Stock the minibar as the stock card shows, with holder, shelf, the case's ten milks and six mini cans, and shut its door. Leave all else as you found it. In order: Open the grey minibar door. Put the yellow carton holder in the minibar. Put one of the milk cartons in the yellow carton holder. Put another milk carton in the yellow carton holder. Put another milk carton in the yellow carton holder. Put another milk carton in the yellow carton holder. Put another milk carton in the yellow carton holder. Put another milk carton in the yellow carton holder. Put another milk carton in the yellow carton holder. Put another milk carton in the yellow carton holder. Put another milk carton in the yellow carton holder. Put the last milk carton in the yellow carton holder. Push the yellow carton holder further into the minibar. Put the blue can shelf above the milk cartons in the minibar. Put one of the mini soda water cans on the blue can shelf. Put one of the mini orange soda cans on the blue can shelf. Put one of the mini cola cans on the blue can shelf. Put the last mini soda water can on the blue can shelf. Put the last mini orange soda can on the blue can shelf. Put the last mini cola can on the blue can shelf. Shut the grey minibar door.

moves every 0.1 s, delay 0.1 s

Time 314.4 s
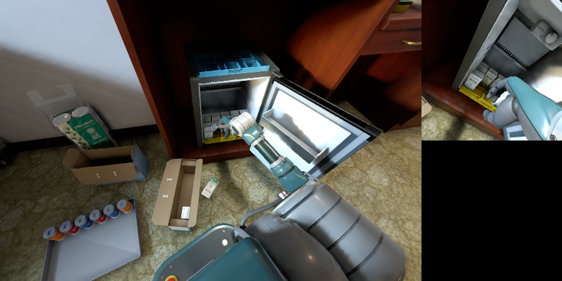C553 R516647375493599509484490598024t515527624i524566625m506567625r490540566l479539560e574621283 E468552

R490539468499473497500t500497500i500504500m500503500
R488547462498468496500t500492500i500508500m500508500
R488546462498467496500t500497500i500502500m500502500
R488544464498467497500t500493500i500506500m500506500
R489543467498468497500t500498500i500502500m500501500
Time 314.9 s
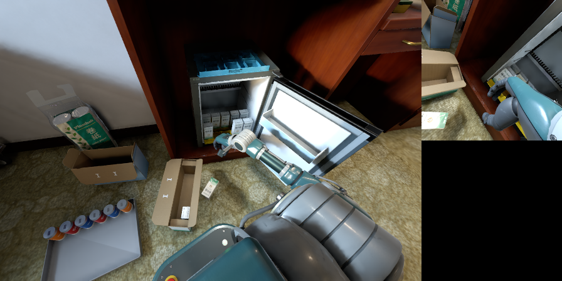C553 R511668358497600503438496578036t515521624i524572625m506573626r490540566l479539560e583616279 E468552

R491543472498475498500t500493500i500507500m500507500
R491543476499483499500t500489500i500511500m500511500
R490544481500491500500t500487500i500513500m500513499
R490545485500497500500
R490544488m500504500
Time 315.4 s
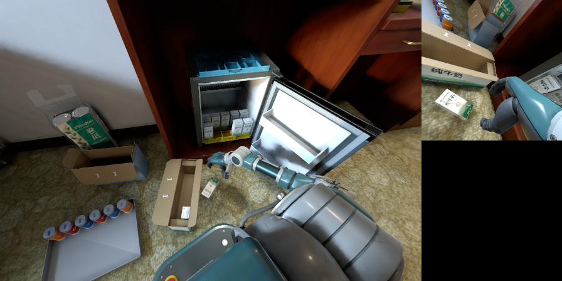C553 R505692346500600500415500553063t515508624i524586625m506586625r490540566l479539560e583615281 E468552

R491542491
R491541492
R491537492
R495523495
hold
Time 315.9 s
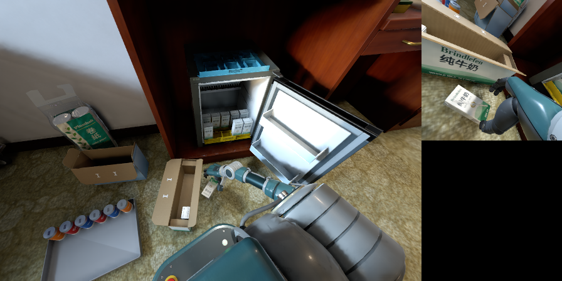C553 R501714341500600500415500553068t515505624i524588625m506588625r490540566l479539560e572624279 E468552

hold
R500499499
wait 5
R495506492
R492513485
R491516482
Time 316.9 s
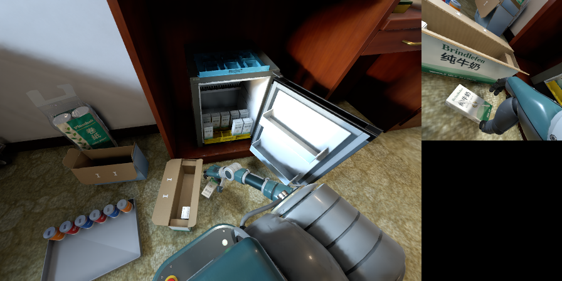C553 R500716340500600500415500553068t515505624i524588625m506588625r490540566l479539560e570626278 E468552

R491516483
R491515484
R492513485
R492512487
R492512487
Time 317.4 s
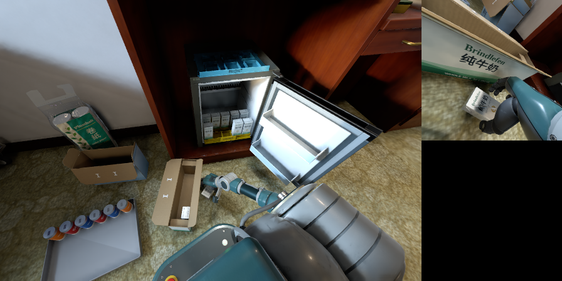C553 R495724331500600500415500553068t515505624i524588625m506588625r490540566l479539560e565630273 E468552

R493511489
R494510489
R496506493
hold
hold
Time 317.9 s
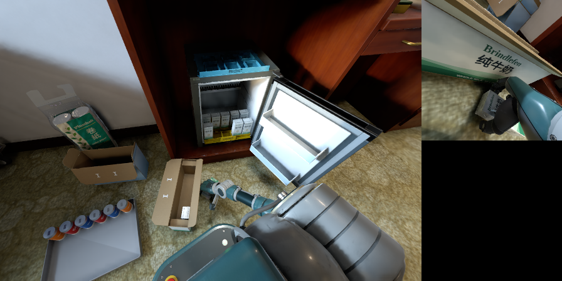C552 R492730325500600500415500553068t515505624i524588625m506588625r490540566l479539560e561632270 E468552

Rt500504500i500496500m500497500
Rt500510500i500490500m500492500
Rt500513500i500487500m500488500
Rt500512500i500488500m500488500
Rt501500500i499500500m500500499
Rt500505500i499499500m500500499r500500499l500501499
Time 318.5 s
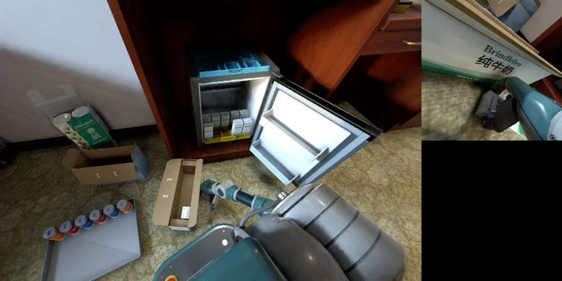C552 R492730325500600500415500553050t515513625i524578625m506579626r490540566l479539560e561633270 E468552

Rt501510499i499497500m500499499r500500497l500500497
Rt501511499m500497500l501500497
Rt501512498i500493499m500494499r500500497l501500497
Ri500492499r500500497l501501497
Rm500494499
Rt500512499r500500497l500500498
Rr500501497l500500498
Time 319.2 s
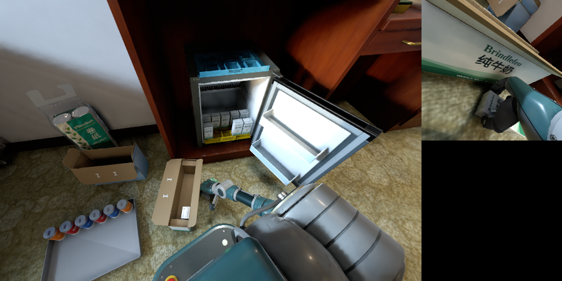C552 R492730325500600500415500553049t515514624i524579625m507579625r490540561l479540555e561632270 E468552

R500499500
hold
Rr500501498l500501498
R501499501
R506498504
R511496509r500501499l500501499
